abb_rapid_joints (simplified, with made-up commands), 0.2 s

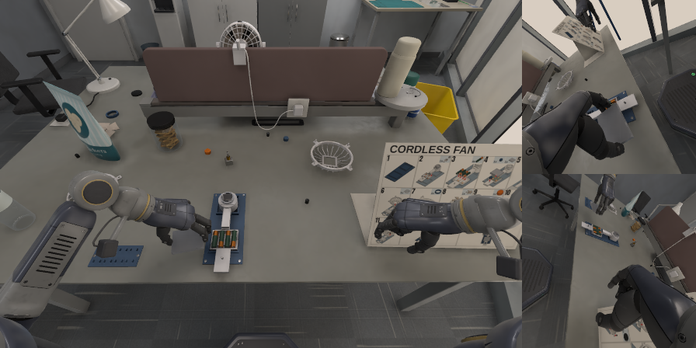R joints 92 46 -62 115 85 -104 -47, 334 -300 152, 0 0 -100, 49 87 0, 34, tips 15 13 124, 15 81 125, 6 43 74, -10 40 66, -22 39 60. L joints 75 48 -79 112 81 -89 -49, 368 185 100, 0 0 -100, -19 98 0, 70, tips 16 -5 125, 24 -90 125, 6 -90 125, -10 -42 56, -22 -42 51. Torso joints 516. Base. Head 0 48. Camera 111 0 625, 67 0 -74, 0 -100 0
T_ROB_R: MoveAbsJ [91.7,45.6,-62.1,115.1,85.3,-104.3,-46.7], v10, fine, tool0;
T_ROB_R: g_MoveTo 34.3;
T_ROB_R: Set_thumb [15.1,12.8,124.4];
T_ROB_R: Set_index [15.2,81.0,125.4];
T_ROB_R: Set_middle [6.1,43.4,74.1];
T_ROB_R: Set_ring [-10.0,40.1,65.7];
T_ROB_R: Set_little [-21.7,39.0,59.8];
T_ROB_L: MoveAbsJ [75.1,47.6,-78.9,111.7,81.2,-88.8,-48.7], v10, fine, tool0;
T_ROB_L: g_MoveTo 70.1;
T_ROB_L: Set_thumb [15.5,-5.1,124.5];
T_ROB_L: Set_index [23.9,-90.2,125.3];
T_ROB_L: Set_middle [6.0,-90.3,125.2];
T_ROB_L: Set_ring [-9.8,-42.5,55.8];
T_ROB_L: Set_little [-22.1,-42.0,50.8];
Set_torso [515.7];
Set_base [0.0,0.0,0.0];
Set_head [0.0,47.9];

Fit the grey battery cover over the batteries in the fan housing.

T_ROB_R: g_MoveTo 34.1;
T_ROB_R: Set_thumb [15.2,12.2,124.4];
T_ROB_R: Set_index [15.2,81.5,125.3];
T_ROB_R: Set_middle [6.1,43.6,73.8];
T_ROB_R: Set_ring [-10.0,40.1,65.9];
T_ROB_R: Set_little [-21.6,39.0,59.8];
T_ROB_L: MoveAbsJ [64.4,48.0,-79.9,106.3,79.6,-84.3,-50.2], v300, fine, tool0;
T_ROB_L: g_MoveTo 55.1;
T_ROB_L: Set_thumb [16.0,-32.7,121.5];
T_ROB_L: Set_index [22.8,-76.7,125.4];
T_ROB_L: Set_middle [6.0,-77.7,124.1];
T_ROB_L: Set_ring [-9.9,-41.9,56.2];
T_ROB_L: Set_little [-21.8,-42.0,50.7];
Set_base [-0.1,0.0,0.0];
Set_head [-0.2,47.9];
